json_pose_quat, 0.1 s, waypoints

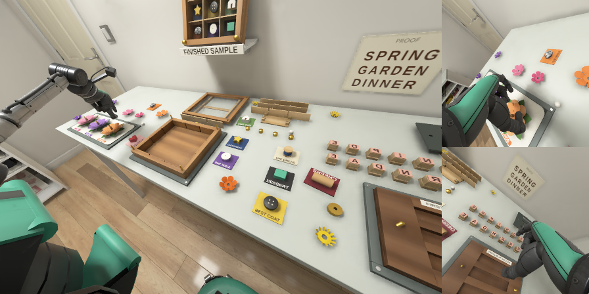R 481 -216 970, 0 0 -100, 100 -1 0, 57, tips 15 -2 124, 15 96 125, 6 43 74, -10 40 66, -22 39 59. L 432 756 891, 2 -1 -100, -48 -88 0, 31, tips 16 -15 108, 16 -78 108, 6 -44 74, -10 -40 66, -21 -39 60. Base. Head 31 30. Camera 201 47 1165, 57 45 -69, 50 -86 -15
{"right": {"position": [0.481, -0.216, 0.970], "rotation": [0.000, -0.709, -0.705, 0.001], "gripper": 0.057, "thumb": [0.015, -0.002, 0.124], "index": [0.015, 0.096, 0.125], "middle": [0.006, 0.043, 0.074], "ring": [-0.010, 0.040, 0.066], "little": [-0.022, 0.039, 0.059]}, "left": {"position": [0.432, 0.756, 0.891], "rotation": [0.004, 0.968, -0.249, 0.009], "gripper": 0.031, "thumb": [0.016, -0.015, 0.108], "index": [0.016, -0.078, 0.108], "middle": [0.006, -0.044, 0.074], "ring": [-0.010, -0.040, 0.066], "little": [-0.021, -0.039, 0.060]}, "base": [0.000, 0.000, 0.000], "head": [0.544, 0.519]}

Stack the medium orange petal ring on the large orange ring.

{"right": {"thumb": [0.015, -0.003, 0.124], "little": [-0.021, 0.039, 0.058]}, "left": {"position": [0.497, 0.711, 0.878], "rotation": [0.004, 0.970, -0.245, 0.009], "gripper": 0.032, "thumb": [0.016, -0.014, 0.108], "index": [0.016, -0.079, 0.108], "middle": [0.006, -0.043, 0.074], "little": [-0.022, -0.039, 0.059]}}
